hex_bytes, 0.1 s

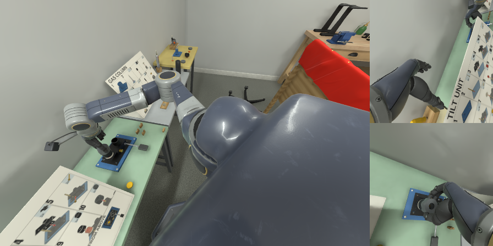R -376 507 270, 22 97 -14, -82 26 51, 39, tips 15 19 124, 24 73 125, 6 74 125, -10 41 57, -22 41 51. L -483 301 -177, 0 100 0, 61 0 -80, 96, tips 15 12 123, 21 -106 124, 4 -106 125, -13 -107 122, -28 -104 102. Base. Head -57 50. Camera 625, 0 77 64, 100 0 0

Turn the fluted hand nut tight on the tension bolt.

8058018007FB8AFA96BF7800800800800800800800800800800800800800800800800800800800800800000800800800800800800800800800800800800800800800800800800800800
